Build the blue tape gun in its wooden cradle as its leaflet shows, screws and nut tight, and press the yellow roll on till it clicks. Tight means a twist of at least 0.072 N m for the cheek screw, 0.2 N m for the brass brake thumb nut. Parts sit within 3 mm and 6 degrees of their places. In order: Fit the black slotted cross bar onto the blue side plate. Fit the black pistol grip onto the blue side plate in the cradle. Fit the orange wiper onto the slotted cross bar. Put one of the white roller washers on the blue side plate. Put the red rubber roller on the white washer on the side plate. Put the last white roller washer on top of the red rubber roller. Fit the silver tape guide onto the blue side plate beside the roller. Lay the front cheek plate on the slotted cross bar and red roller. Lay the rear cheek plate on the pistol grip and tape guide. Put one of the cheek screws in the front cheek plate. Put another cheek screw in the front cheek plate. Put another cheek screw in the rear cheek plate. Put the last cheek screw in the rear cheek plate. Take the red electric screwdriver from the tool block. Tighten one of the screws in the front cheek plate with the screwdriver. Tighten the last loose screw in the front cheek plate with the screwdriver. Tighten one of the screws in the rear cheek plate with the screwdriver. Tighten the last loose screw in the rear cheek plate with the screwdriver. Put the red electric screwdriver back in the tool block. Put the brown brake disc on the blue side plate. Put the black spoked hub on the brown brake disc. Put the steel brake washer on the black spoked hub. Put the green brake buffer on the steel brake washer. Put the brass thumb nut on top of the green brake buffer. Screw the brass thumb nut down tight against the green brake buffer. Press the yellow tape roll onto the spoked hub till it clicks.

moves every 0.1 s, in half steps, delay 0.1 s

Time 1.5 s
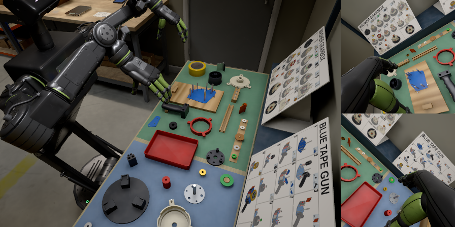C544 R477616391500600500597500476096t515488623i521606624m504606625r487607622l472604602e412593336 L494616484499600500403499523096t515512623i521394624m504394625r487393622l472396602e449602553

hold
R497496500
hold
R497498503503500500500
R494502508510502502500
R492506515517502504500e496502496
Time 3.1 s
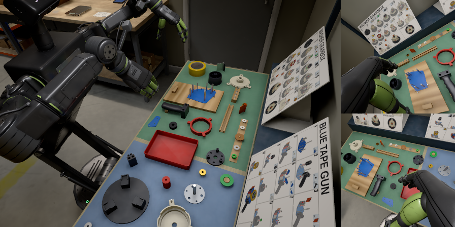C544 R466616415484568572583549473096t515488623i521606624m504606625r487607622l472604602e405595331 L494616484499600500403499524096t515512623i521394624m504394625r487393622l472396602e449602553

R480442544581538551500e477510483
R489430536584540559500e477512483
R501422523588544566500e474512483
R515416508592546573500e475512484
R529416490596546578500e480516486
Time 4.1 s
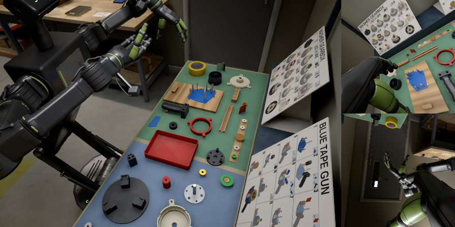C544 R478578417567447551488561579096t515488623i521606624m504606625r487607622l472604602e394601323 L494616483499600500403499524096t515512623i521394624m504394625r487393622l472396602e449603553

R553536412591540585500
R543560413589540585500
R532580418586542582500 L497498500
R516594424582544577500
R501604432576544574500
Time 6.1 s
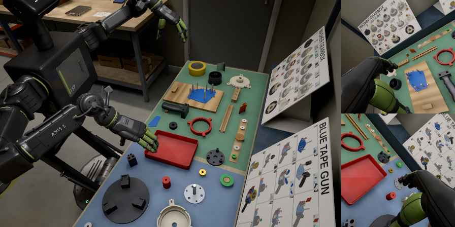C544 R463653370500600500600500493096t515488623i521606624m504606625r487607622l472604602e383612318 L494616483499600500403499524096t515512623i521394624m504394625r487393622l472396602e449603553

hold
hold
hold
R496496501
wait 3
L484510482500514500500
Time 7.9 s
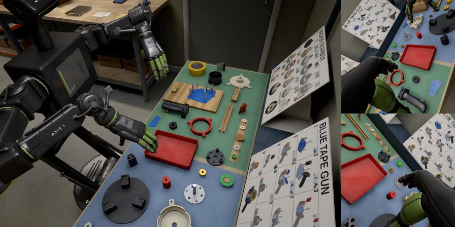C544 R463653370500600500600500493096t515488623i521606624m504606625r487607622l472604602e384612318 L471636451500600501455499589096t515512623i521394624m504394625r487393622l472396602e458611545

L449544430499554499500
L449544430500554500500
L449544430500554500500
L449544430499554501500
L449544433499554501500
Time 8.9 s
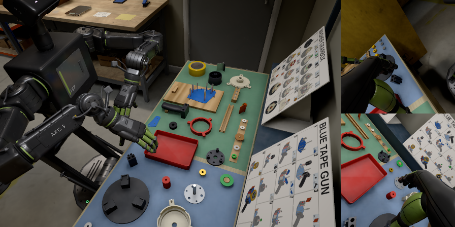C544 R463653370500600500600500493096t515488623i521606624m504606625r487607622l472604602e384612318 L445661411500600500554500584096t515512623i521394624m504394625r487393622l472396602e470628504

L462532451500540500500
L468526461499534499500
L475518472499526499500
L487508485
L495502497499504501500
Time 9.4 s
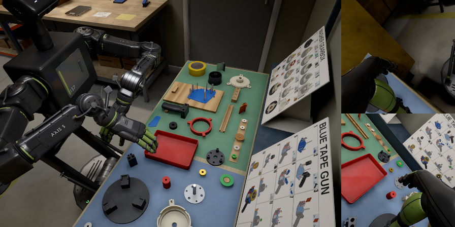C544 R463653370500600500600500493096t515488623i521606624m504606625r487607622l472604602e384612318 L436669399501600501578499563096t515512623i521394624m504394625r487393622l472396602e468633485

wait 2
L500496503
hold
L500496503
L498496504
L498496504
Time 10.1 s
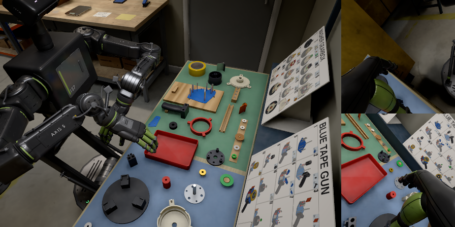C544 R463653370500600500600500493096t515488623i521606624m504606625r487607622l472604602e384612318 L436669399500600500578500563096t515512623i521394624m504394625r487393622l472396602e468633484

L498496504
hold
hold
B503500497
B512499488
B525498475
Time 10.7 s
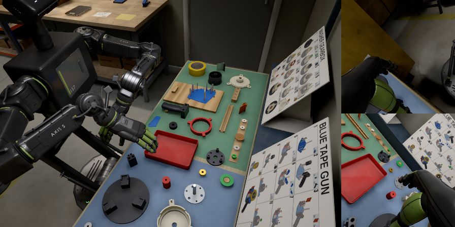C544 R463653370500600500600500493096t515488623i521606624m504606625r487607622l472604602e384612318 L436669399500600500578500562096t515512623i521394624m504394625r487393622l472396602e468633484

B536497464
B541496460
B539496462
B531497469
B518498481
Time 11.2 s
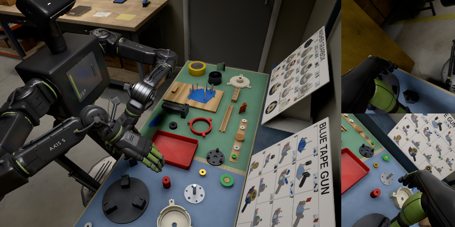C544 R470653352499600500598501481096t515488623i521606624m504606625r487607622l472604602e384612310 L448669384499600500585500552096t515512623i521394624m504394625r487393622l472396602e488633465

hold
hold
hold
hold
hold
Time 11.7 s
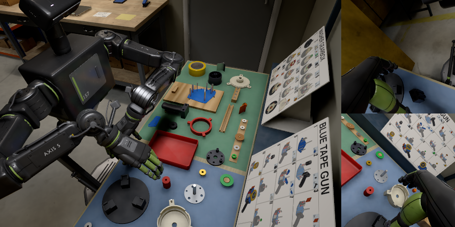C544 R468652348500600500597500478096t515488623i521606624m504606625r487607622l472604602e383612308 L447668381500600500587500549096t515512623i521394624m504394625r487393622l472396602e493633460

L504500499500500500500
L499498501
hold
hold
hold
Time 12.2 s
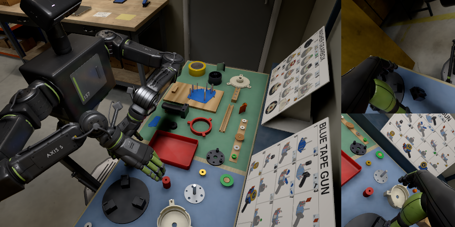C544 R470653347500600500597500478096t515488623i521606624m504606625r487607622l472604602e384612308 L449669381500600500587500549096t515512623i521394624m504394625r487393622l472396602e493633459

L501504501
L501508501
L499506501
hold
hold
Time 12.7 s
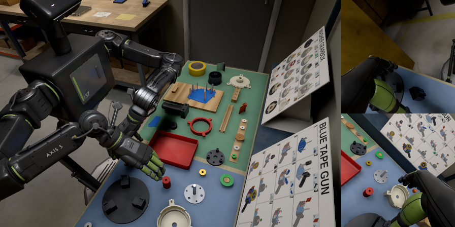C544 R470653347500600500597500478096t515488623i521606624m504606625r487607622l472604602e384612308 L449670380500600500587500549096t515512623i521394624m504394625r487393622l472396602e493634459

hold
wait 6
Li501500500r500508501l500501501
Li502500500m501500500r500538496l502520507
Li502500500m502500500r502562471l505552498
Lr502552451l507561471
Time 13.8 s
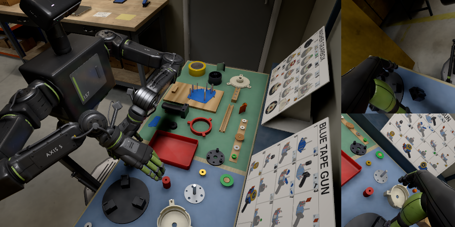C544 R470653347500600500597500478096t515488623i521606624m504606625r487607622l472604602e384612308 L448670380500600500587500549096t515512623i522395624m504394625r487409622l472402605e493634459

Lr503524453l505539452
Lr501504474l502512465
Ll500499484
hold
L498508504t500489501i500515501m500512500l500499497
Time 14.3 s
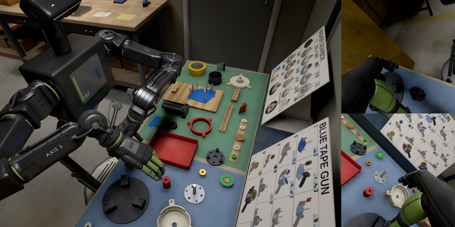C544 R470653347500600500597500478096t515488623i521606624m504606625r487607622l472604602e384612308 L448670380500600500587500549096t515512623i523394624m506394625r490460567l479462563e493634459

L498524504t500488501
L500538503t500487501i501512500m500512500
L499544501t500488500i501511500m500512500
L499542501t500488500i500512500m500512500
L499534501t500489500i500505500m500512500
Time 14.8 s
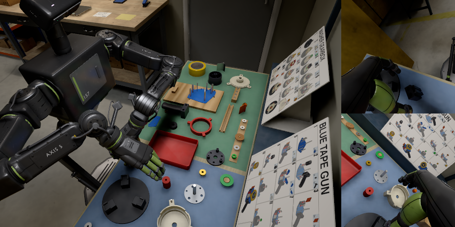C544 R470653347500600500597500478096t515488623i521606624m504606625r487607622l472604602e384612308 L448678381500600500587500550070t515496625i524413625m506410625r490460567l478461560e492638460

L500522503t500496500i500504500m500505500
L500508503t500497500m500504500
Li500502500
Lt501487498i499506499m500508498r500499498l501500498
Lt500496500i500503500m500503500r500500499l501500500
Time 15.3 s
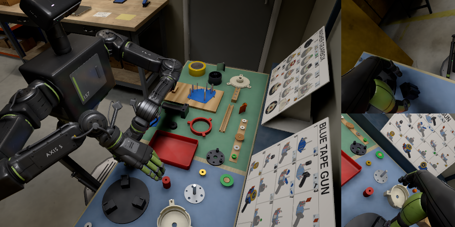C544 R470653347500600500597500478096t515488623i521606624m504606625r487607622l472604602e384612308 L449683380500600500587500550050t515486624i524421626m506421625r490460567l478461560e491641461

L498506504t500501500i500499500m500498500
L501522504r500500501
L501532504500498500500
L501530504
L500520503t500501500
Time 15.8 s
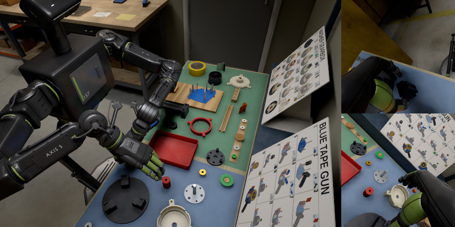C544 R470653347500600500597500478096t515488623i521606624m504606625r487607622l472604602e384612308 L449688381500600500587500550047t515484624i524422625m506422625r490460566l479461560e491644461

hold
hold
Lt500495500i500505500m500504500
L500498503
Lt500495500i500505500m500504500
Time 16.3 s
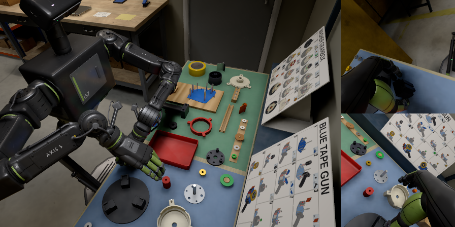C544 R470653347500600500597500478096t515488623i521606624m504606625r487607622l472604602e384612308 L449690381500600500586500550046t515484624i524423625m506423625r490460566l479461560e490645462

Lt500496500i500505500m500504500
Lt500496500i500505500m500504500
Li500505500m500504500
Lt500496500i500505500m501504500
Lt500496500i500502500m501504500
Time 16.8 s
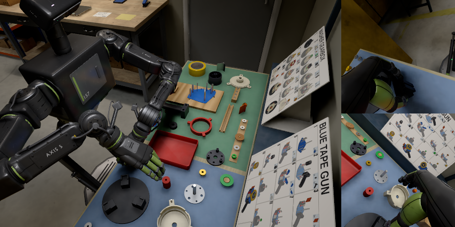C544 R470653347500600500597500478096t515488623i521606624m504606625r487607622l472604602e384612308 L449690381500600500586500550032t515477624i524431625m506429625r490460566l479461560e490645462

Lt500501500i500499500m500504500
Lt500496499i500503499m500501499
Lt501487497i499508498m499504498r500500498l500500498
Lt501479494i499511497m500507497r500500497
L499496501t502478494i498511497m500509497r500500497l500500497
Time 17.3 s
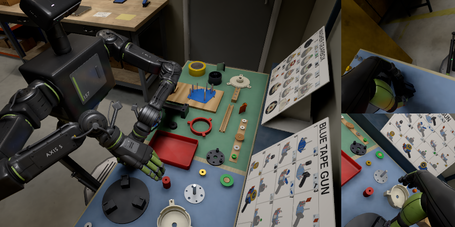C544 R470653347500600500597500478096t515488623i521606624m504606625r487607622l472604602e384612308 L449690381500600500586500550029t515476624i524433625m506432625r490460566l479461559e490645462

L499486501r500500497
L500476503r500500497l501499498
L498466504i499512497r500500497l501499498e506478495
L498462504m499509497r500500497l500499498e507474496
L499472501
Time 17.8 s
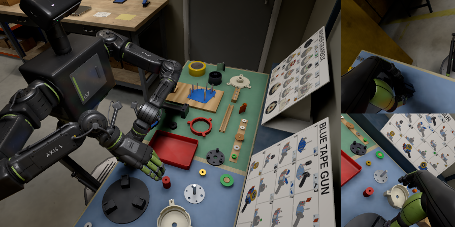C544 R470653347500600500597500478096t515488623i521606624m504606625r487607622l472604602e384612308 L449685381500600500586500550027t515475624i524433625m507432625r490460560l479460555e492641461

Lr500499497l500500498
hold
Ll500499498
L498494504
L498472504r499499499l500499499
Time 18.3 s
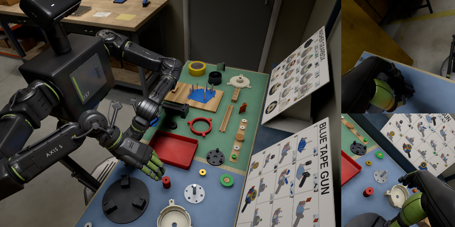C544 R470653347500600500597500478096t515488623i521606624m504606625r487607622l472604602e384612308 L449683381500600500586500550027t515475624i524433625m506432625r490459557l479459552e492641461

L500448503
L500426503500494500500
L501414507500486500500r500498499l500500499
L510420518500470500500
L521434527500456500500
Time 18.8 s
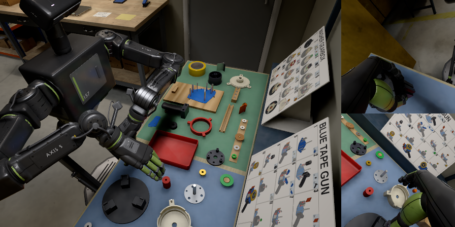C544 R470653347500600500597500478096t515488623i521606624m504606625r487607622l472604602e383612308 L449666381500600500582500557027t515475624i524433625m506432625r490457556l478458551e495631463

L533454540500448500500e524464567
L542472551500446503500e521470578
L546488555500448503500
L548496557500448500500
L548498557500448500500
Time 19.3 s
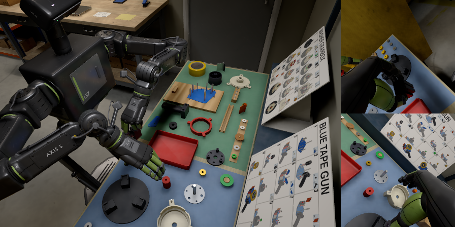C544 R470653348500600500597500478096t515488623i521606624m504606625r487607622l472604602e383612308 L460657393499600500546501589027t515475624i524434625m506432625r490457556l478458551e500625484

L546498555500446500500
L546498555501446501500
L548498557501448501500
L548498557500448500500
L548498557500448500500
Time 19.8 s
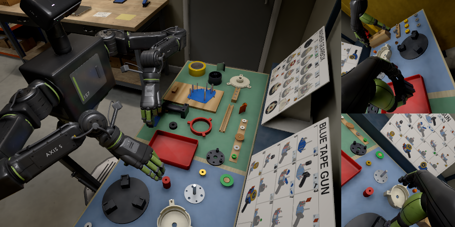C544 R470653347500600500597500478096t515488623i521606624m504606625r487607622l472604602e383612308 L472657407499600500502500600027t515475624i524434625m506432625r490457556l478458551e499623501

L549498555500446500500
L549498555500446500500
L546498555501448501500
R500498506 L546498555501448501500e484488539
R511500522500496497500 L548498554501448499500
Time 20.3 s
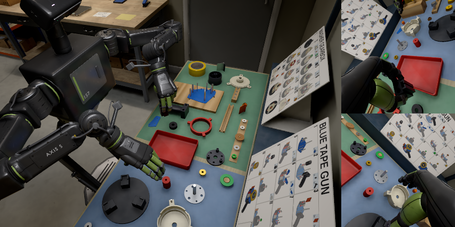C544 R470653348500600500597500478096t515488623i521606624m504606625r487607622l472604602e383612308 L485657422499600499454500589027t515475624i524434625m506432625r490457556l478458551e495622517

R524502543499492493500 L548498554501448499500
R537502563496490490500 L549500555500446500500t504479494
R547502576498488489500 L548500557500446500500
R550504584499486487500 L548498557500448500500
R550502587498486486500e581498525 L546498555500448500500
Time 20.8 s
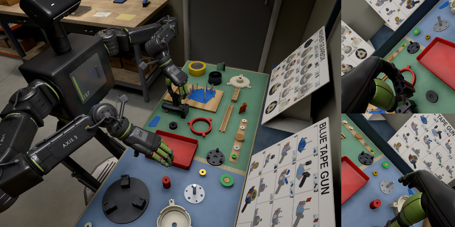C544 R478654360506600499599494485096t515488623i521606624m504606625r487607622l472604602e395612310 L499657437499600498416500555027t516475624i524433625m506433625r490457556l478458551e490621526

R551502588498486486500 L548498554501448499500
R553504587498484486500 L548498554501448499500
R553506587500484484500 L547496552500446500500e495492512
R553504587500486484500 L545498554500446500500
R551504588501486486500 L548498554501448499500t501479494
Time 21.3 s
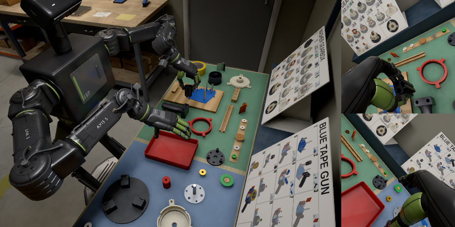C544 R493655384519598499598481499096t515488623i521606624m504606625r487607622l472604602e418614319 L512658452500600498400500508027t516475624i524433625m506433624r490457556l478458551e488620530

R550504587502484485500e564516548 L547498552500448500500
R552504585502484485500e559514552 L547496552500448500500
R552504585502486485500e559514554 L547496552501448499500
R550508584502486485500 L544498552501446499500
R552502582502484485500 L545496551500446500500
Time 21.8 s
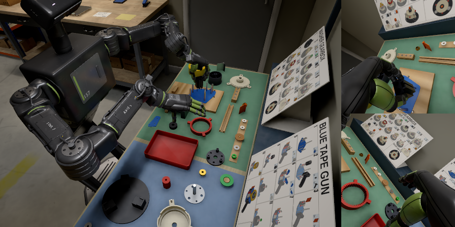C544 R509657408531595504594469512096t515488623i521606624m504606625r487607622l472604602e436618333 L526658467501600498409500459027t516475624i524433625m506433625r490457556l478458551e487620531

R548504578502486487500 L545498551500448500500e506486492
R544504571502488487500 L547500552501448499500
R538502560502488487500e519514531 L545508551501448499500e506472489
R531502550503490489500 L538520546501448499500e508470485
R526500541503494492500 L529532533500454497500e508482485
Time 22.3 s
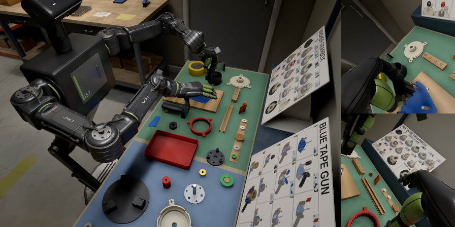C544 R522658429541591510588458523096t515488623i521606624m504606625r487607622l472604602e446623348 L539659482501600498440499420027t516475624i524433625m506433625r490457556l478458551e489617529

R518502532503494495500 L516548518499466499500e509502484
R509498516502496496500 L505548509500482500500e506508489
L499540501
L496520498501500499500
R496496498
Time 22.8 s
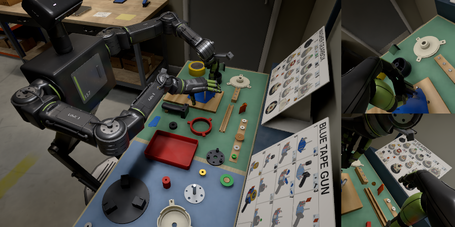C544 R527659437544589514585454526096t515488623i521606624m504606625r487607622l472604602e449625354 L544671487502600499463500407027t516475624i524433625m506433625r490457556l478458551e490616526

hold
hold
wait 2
R496498498 L496496496
R495498497 L495496494
hold
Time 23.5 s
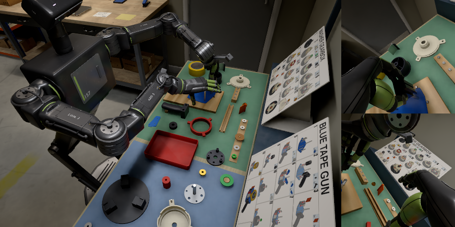C544 R527659437545588514585453526096t515488623i521606624m504606625r487607622l472604602e449625354 L543671487503600499463500407027t516475624i524433625m506433625r490457556l478458551e490616526

hold
hold
L499500501497498500500
L499502501
L497504500
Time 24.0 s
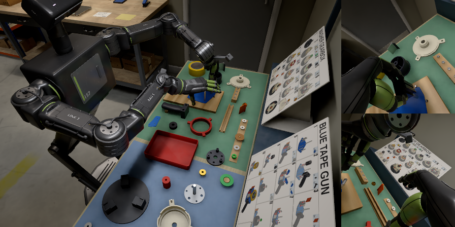C544 R527659436545588514585453526096t515488623i521606624m504606625r487607622l472604602e449625354 L543672486503600498464499407027t516475624i524433625m506433625r490457556l478458551e490617526

L497506500
L497508500
L497508500t501479494i498513496m500508498
hold
hold
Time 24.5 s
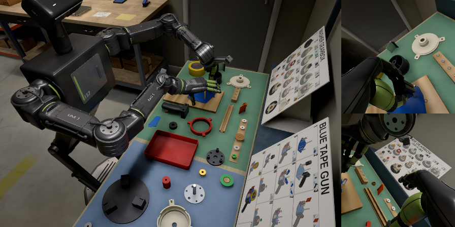C544 R527659436545588514585453526096t515488623i521606624m504606625r487607622l472604602e449625354 L543674487502600498464499407027t515475624i524434625m506432625r490457556l478458551e490618526

hold
L496514498
L496532498
L499540499
L499538499
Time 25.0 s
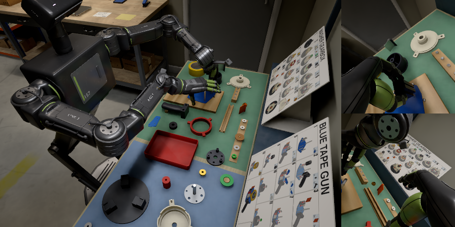C544 R527659436545588514585453526096t515488623i521606624m504606625r487607622l472604602e449625354 L543679487503600498464499407027t514475624i524434625m507432625r490457556l478458551e490619526

L497532500
L497524500t502485496i498509497m500506498
L497512500t501495499i499503499m500502499
Lt500501500i500499500m500499500
L496498498t500503500i501497500m500496500
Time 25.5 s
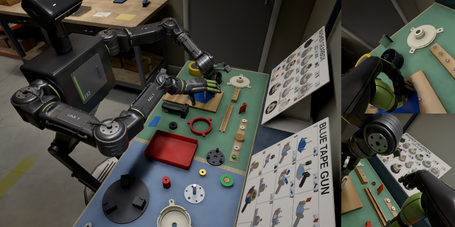C544 R527659436545588514585453526096t515488623i521606624m504606625r487607622l472604602e449625354 L543686487503600498464499407028t515476624i523433625m507432625r490457556l478458551e491623525

Lt500504500i500495500m500495500
Lt500506500i500492500m500494500r500502504l501502504
Lt500503500i500495500r500501503l500501503
Lm500498500r500502506l501502506
Lr500501504l500501503
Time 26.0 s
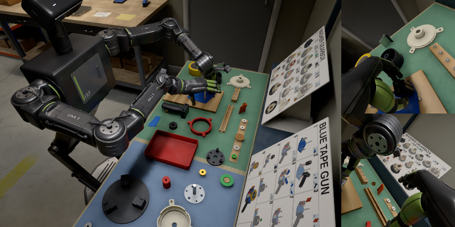C544 R527659436545588514585453526096t515488623i521606624m504606625r487607622l472604602e449625354 L543686487503600498464499407042t515482624i524425625m507425625r490458559l478460554e491623525

Lr500500504l500500503
Lr500500502l500500502
Lr500500502
Lr500500502l501500501
R496496496500502500500 L497492500t500506500i500494500m500494500r500500502l501500501
R489488478498512504500 L497472500t500516500i500483500m500484500r500501501
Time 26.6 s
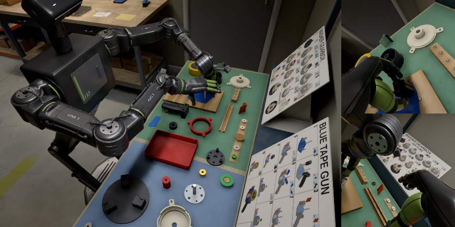C544 R527659436545588514585453526096t515488623i521606624m504606625r487607622l472604602e449625354 L543686487503600498464499407042t515482624i524425625m507425625r490459565l479461558e491623525

R477480456498522510500 L497450500499504499500i500485500r500501501
R467470436498532513500 L495448497500520500500e492474518
R459464421498540515500 L492454494500538500500
R456462411499544520500e486458475 L488462489500548500500e491490516
R456462408500546521500e485456474 L484468488500552500500e475490533
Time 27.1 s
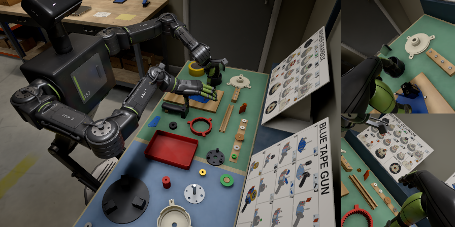C544 R519653420537593501593463502096t515488623i521606624m504606625r487607622l472604602e447620349 L542675486502600497446499416073t514497624i524409625m507409625r490460566l479461559e489618529

R456460405502548520500e483462475 L480474483500554500500e474488537
R456460405503548521500e480468475 L476480482500554500500e478492533
R455460404506548522500e478470472 L473486479501554499500
R455460404507546520500 L473490476501552499500
R457462407507544517500 L472494474500552500500
